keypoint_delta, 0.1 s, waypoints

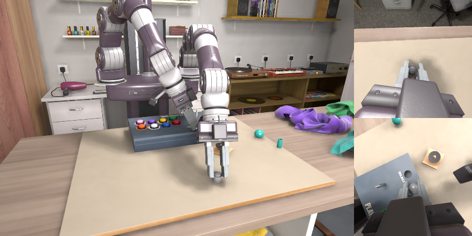R 59 278 700, 46 89 2, 4 0 -100, 24. L 100 313 472, 2 89 -45, -100 0 -5, 24. Base. Camera 353, 0 34 94, 100 0 0

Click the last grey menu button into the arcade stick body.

R500499499499500497499501506 L499500500526501501478501499 B500500500
